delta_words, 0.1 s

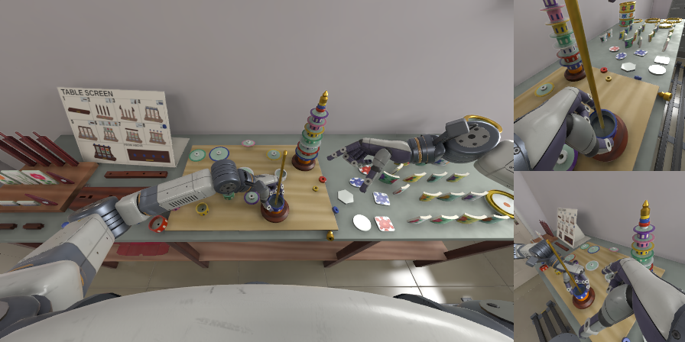R 237 358 279, -66 66 -35, -46 1 89, 72, tips 15 -12 123, 15 105 124, 7 44 75, -10 40 67, -21 39 60. L 65 528 282, 37 88 -29, -62 0 -78, 34, tips 15 -13 125, 15 -79 125, 6 -45 63, -10 -43 55, -22 -42 51. Base. Head 0 52. Camera 600, 0 79 62, 100 0 0

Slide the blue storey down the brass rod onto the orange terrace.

Rt500500500i500500501m500500500r500500500l500500500 L up 1 close 15t501488499i500510499m500500500r500500500l501501501 B500500500 E500500
